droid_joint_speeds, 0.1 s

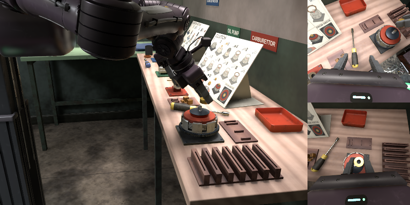R joints 69 52 -80 116 -63 -41 -49, 538 -149 103, 57 9 -82, 15 -99 0, 29. L joints 98 43 -112 118 -44 -22 -59, 507 61 104, 44 -31 -84, -58 -81 0, 66. Torso joints 786. Base. Camera 284 -906 388, 12 93 -36, 99 -13 -1

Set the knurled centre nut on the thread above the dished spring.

[0.00, -0.03, 0.00, 0.06, -0.07, -0.05, 0.11, 1.00, 0.00, 0.00, 0.00, 0.00, 0.00, 0.00, 0.00, 0.40, 0.000, 0.000, 0.000, 0.00]
